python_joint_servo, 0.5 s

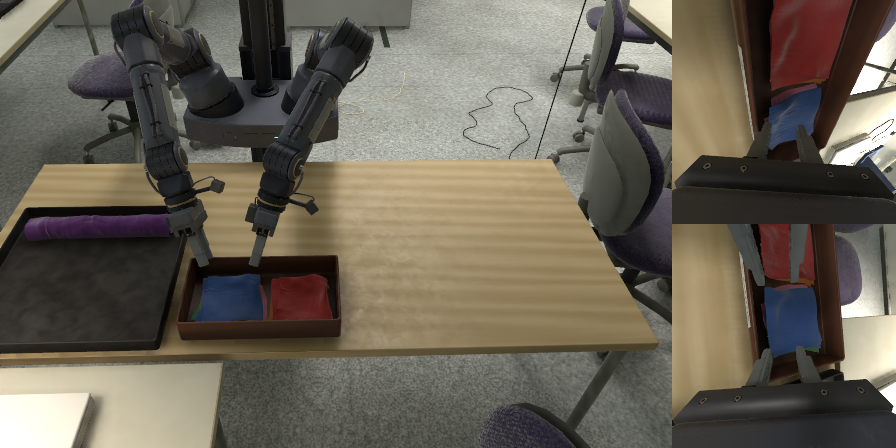R joints -8 59 -4 70 -1 26 -91, 685 -76 90, 42 29 -86, 90 0 44, 34. L joints -2 62 14 69 -34 29 -66, 685 37 90, 42 -30 -86, 90 0 44, 35. Torso joints 474. Base. Camera 1502 191 927, -74 2 -67, 2 100 1
right.servo_j([-0.146, 1.028, -0.074, 1.227, -0.015, 0.459, -1.580])
right.gripper.move(0.034)
left.servo_j([-0.040, 1.079, 0.243, 1.198, -0.589, 0.507, -1.144])
left.gripper.move(0.035)
torso.move(0.474)
base.move(0.000, 0.000, 0.000)

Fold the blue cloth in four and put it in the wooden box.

right.servo_j([-0.224, 0.782, -0.100, 1.393, -0.035, 0.573, -1.509])
right.gripper.move(0.060)
left.servo_j([-0.099, 0.855, 0.265, 1.348, -0.547, 0.632, -1.077])
left.gripper.move(0.060)
